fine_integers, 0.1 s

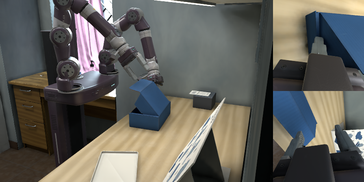R 385 -63 262, 63 2 -78, 77 -13 62, 80. L 415 109 88, 36 -47 -81, -15 -88 45, 0. Base. Camera 870 -1135 535, -41 86 -30, 91 42 -2
38537,-6257,26169,19625,17270,7143,7975,41486,10898,8812,25982,-772,5431,0,0,0,0

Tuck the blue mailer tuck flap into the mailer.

38409,-3252,26784,17875,18126,6969,7975,41450,10875,7916,26128,-771,5304,99,18,8,-1
